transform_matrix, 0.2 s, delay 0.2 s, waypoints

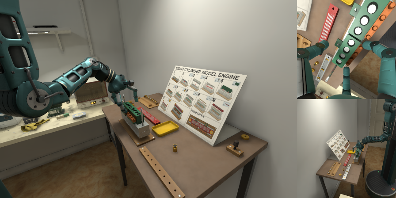R 414 -53 124, 20 -17 -96, -75 61 -26, 89, tips 0 -55 153, 44 26 152, -45 26 152. Base. Camera -114 -417 395, 85 39 -37, 39 -92 -7
matrix: -0.633 -0.747 0.203 0.414 -0.774 0.610 -0.168 -0.053 0.001 -0.263 -0.965 0.124; gripper: 0.089; thumb: 0.000 -0.055 0.153; index: 0.044 0.026 0.152; middle: -0.045 0.026 0.152
base: 0.000 0.000 0.000

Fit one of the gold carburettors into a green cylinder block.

matrix: -0.633 -0.747 0.203 0.414 -0.774 0.611 -0.168 -0.053 0.001 -0.263 -0.965 0.129; gripper: 0.092; thumb: 0.000 -0.053 0.153; index: 0.045 0.026 0.152
base: -0.001 0.000 0.000
